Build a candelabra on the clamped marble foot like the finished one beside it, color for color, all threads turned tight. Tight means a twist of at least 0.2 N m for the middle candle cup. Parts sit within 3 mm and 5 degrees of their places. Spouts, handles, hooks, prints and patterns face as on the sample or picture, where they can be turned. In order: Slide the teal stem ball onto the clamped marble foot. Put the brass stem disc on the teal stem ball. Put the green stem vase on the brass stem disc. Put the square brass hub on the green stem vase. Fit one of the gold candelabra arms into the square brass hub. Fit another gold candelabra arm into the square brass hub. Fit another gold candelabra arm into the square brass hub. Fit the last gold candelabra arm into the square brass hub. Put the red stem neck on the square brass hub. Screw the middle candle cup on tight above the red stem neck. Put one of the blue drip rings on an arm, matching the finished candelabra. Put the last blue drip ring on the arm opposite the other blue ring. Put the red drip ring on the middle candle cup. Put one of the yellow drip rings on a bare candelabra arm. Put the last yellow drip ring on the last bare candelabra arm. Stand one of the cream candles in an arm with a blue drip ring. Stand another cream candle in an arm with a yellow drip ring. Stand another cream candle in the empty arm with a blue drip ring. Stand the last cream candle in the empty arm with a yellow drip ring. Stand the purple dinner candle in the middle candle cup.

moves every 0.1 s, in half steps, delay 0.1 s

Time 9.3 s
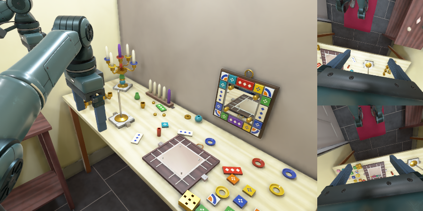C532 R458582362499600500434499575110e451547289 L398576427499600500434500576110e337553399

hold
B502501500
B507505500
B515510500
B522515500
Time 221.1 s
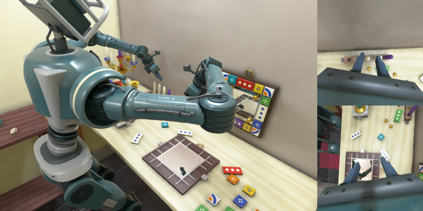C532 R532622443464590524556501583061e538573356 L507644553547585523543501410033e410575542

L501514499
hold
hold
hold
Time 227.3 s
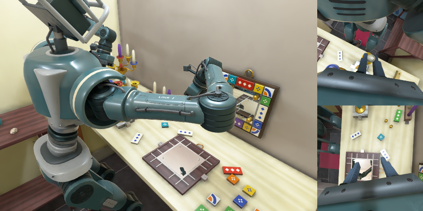C532 R532622443464590524556501583061e538572356 L430610473473587458417501556016e384547537

L497514500
L500516500
L500520500e504500502
L500524500
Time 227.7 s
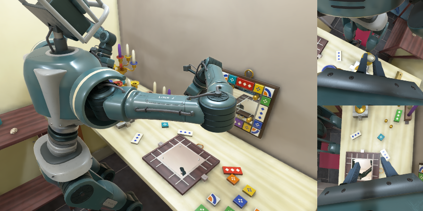C532 R532622443464590524556500583061e538572356 L430613473473587458417501556016e385548538

L499526499502500496500
L499524499
L499516499501500499500
hold
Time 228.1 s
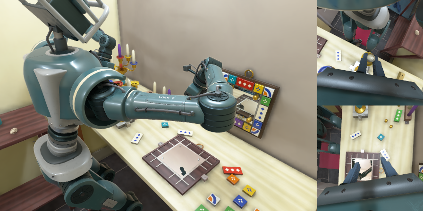C532 R532622443464590524556500583061e538572356 L430617473474587459417502556016e386549538

hold
L503504503497500503500
L507500507493500507500
L508496509493500510500
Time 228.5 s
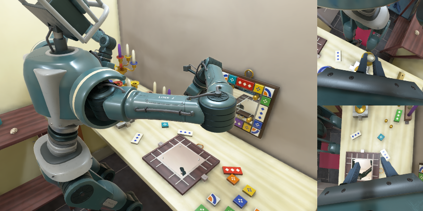C532 R532622443464590524556500583061e538572356 L430617473472586457417501556016e386550538

L508494509494500508500
L505496506496500504500
L503498503499500501514
hold
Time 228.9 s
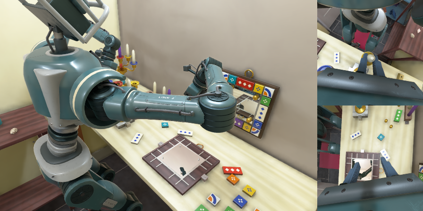C532 R532622443464590524556501583061e538572356 L431616474468582453417499556016e388551539

hold
hold
L500498500
L503488506
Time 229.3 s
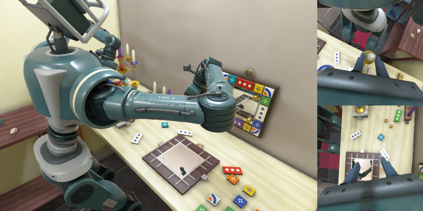C532 R532622443464590524556500583061e538572356 L432616474468582453417499556030e388551539

L508478512
L518470525
L528468539501504499500
L543480558501516499500e528488495
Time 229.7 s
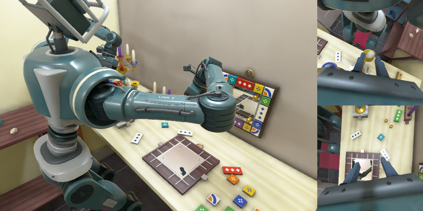C532 R532622443464590524556500583061e538572356 L434611478468583454417499556030e387549538

L553494574503534497500
L558504583504556496500
L558510588506574495500
L558514588504584493500e584504487
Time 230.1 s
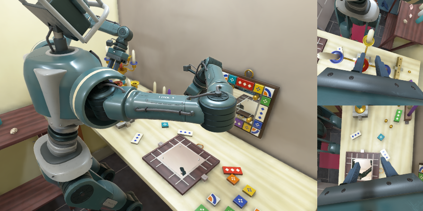C532 R532622443464590524556501583061e538572356 L446610495458585467439500579030e402549537

L558516585506588492500e573504484
L560520584505590490500e560510488
L561522585502592490500e549506487
L562524584499590490500e534504490
